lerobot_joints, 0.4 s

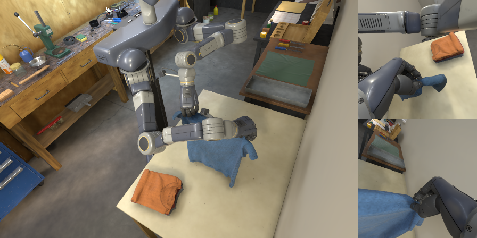R joints 44 63 -44 77 86 -84 -43, 572 -195 1148, 13 25 -96, 45 85 28, 0, tips 17 34 124, 22 50 126, 4 48 126, -13 47 122, -27 49 110. L joints -11 103 -88 94 81 -71 50, 306 -196 1148, -6 10 -99, -50 86 12, 0, tips 15 -43 124, 22 -56 125, 3 -52 126, -13 -48 122, -27 -49 110. Torso joints 678. Base. Camera 681 -744 1859, -41 53 -75, 85 51 -10
{"right_j1.pos": 43.6, "right_j2.pos": 62.9, "right_j3.pos": -44.0, "right_j4.pos": 76.8, "right_j5.pos": 86.4, "right_j6.pos": -84.4, "right_j7.pos": -43.4, "right_grip.pos": 0, "right_thumb_x.pos": 17.1, "right_thumb_y.pos": 34.4, "right_thumb_z.pos": 124.1, "right_index_x.pos": 21.6, "right_index_y.pos": 50.2, "right_index_z.pos": 125.6, "right_middle_x.pos": 4.2, "right_middle_y.pos": 48.4, "right_middle_z.pos": 126.2, "right_ring_x.pos": -12.5, "right_ring_y.pos": 46.7, "right_ring_z.pos": 122.1, "right_little_x.pos": -27.1, "right_little_y.pos": 49.1, "right_little_z.pos": 109.5, "left_j1.pos": -11.0, "left_j2.pos": 103.4, "left_j3.pos": -87.9, "left_j4.pos": 94.3, "left_j5.pos": 80.8, "left_j6.pos": -70.5, "left_j7.pos": 49.8, "left_grip.pos": 0, "left_thumb_x.pos": 14.5, "left_thumb_y.pos": -43.1, "left_thumb_z.pos": 123.7, "left_index_x.pos": 21.9, "left_index_y.pos": -56.1, "left_index_z.pos": 125.1, "left_middle_x.pos": 2.7, "left_middle_y.pos": -52.5, "left_middle_z.pos": 126.2, "left_ring_x.pos": -12.6, "left_ring_y.pos": -47.6, "left_ring_z.pos": 122.0, "left_little_x.pos": -27.3, "left_little_y.pos": -49.4, "left_little_z.pos": 109.6, "t1.pos": 678.0, "forward.pos": 0.0, "left.pos": 0.0, "turn_left.pos": 0.0}

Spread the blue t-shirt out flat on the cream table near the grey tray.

{"right_j1.pos": 41.3, "right_j2.pos": 58.7, "right_j3.pos": -46.4, "right_j4.pos": 79.3, "right_j5.pos": 83.1, "right_j6.pos": -80.0, "right_j7.pos": -42.7, "right_grip.pos": 0, "right_thumb_x.pos": 20.4, "right_thumb_y.pos": 73.8, "right_thumb_z.pos": 103.1, "right_index_x.pos": 18.1, "right_index_y.pos": 26.9, "right_index_z.pos": 113.2, "right_middle_x.pos": 5.2, "right_middle_y.pos": 35.3, "right_middle_z.pos": 118.5, "right_ring_x.pos": -12.5, "right_ring_y.pos": 46.6, "right_ring_z.pos": 122.0, "right_little_x.pos": -27.0, "right_little_y.pos": 49.1, "right_little_z.pos": 109.5, "left_j1.pos": -5.3, "left_j2.pos": 100.9, "left_j3.pos": -89.8, "left_j4.pos": 101.0, "left_j5.pos": 78.3, "left_j6.pos": -68.4, "left_j7.pos": 50.7, "left_grip.pos": 0, "left_thumb_x.pos": 20.4, "left_thumb_y.pos": -80.0, "left_thumb_z.pos": 101.4, "left_index_x.pos": 19.2, "left_index_y.pos": -35.6, "left_index_z.pos": 115.2, "left_middle_x.pos": 4.8, "left_middle_y.pos": -39.8, "left_middle_z.pos": 119.6, "left_ring_x.pos": -12.6, "left_ring_y.pos": -47.5, "left_ring_z.pos": 121.9, "left_little_x.pos": -27.2, "left_little_y.pos": -49.4, "left_little_z.pos": 109.6, "t1.pos": 679.4, "forward.pos": -0.1, "left.pos": -0.1, "turn_left.pos": 0.0}
